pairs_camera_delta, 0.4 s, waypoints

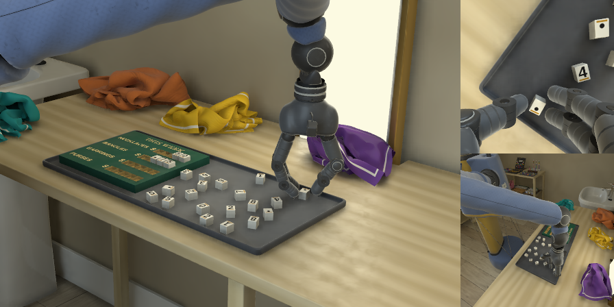R 146 61 1498, -1 93 36, -100 -4 7, 23, tips 0 -23 176, 15 22 178, -15 21 178. Base. Camera 629, 2 -93 -36

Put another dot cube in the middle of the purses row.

position x=+0 y=+4 z=+2 rotation rx=+0.1 ry=+0.0 rz=+0.0 grip=+1 thumb thumb_x=+0 thumb_y=+0 thumb_z=+0 index index_x=+0 index_y=+0 index_z=+0 middle middle_x=+0 middle_y=+0 middle_z=+0 | base forward=+0 left=+0 turn_left=+0.0
